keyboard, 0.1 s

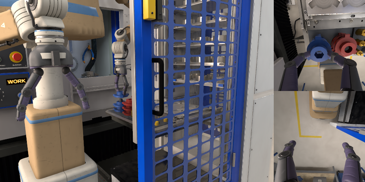R -192 120 471, 0 100 0, 81 0 59, 126, tips 0 -74 146, 0 74 147. L -89 195 1110, 0 100 0, 59 0 -81, 41, tips 0 28 145, 0 -29 146. Base. Camera 304, 0 17 99, 100 2 0

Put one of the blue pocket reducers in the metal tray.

L> d13 r4 w7 x15 thumb 0 1 0 index 0 -1 0
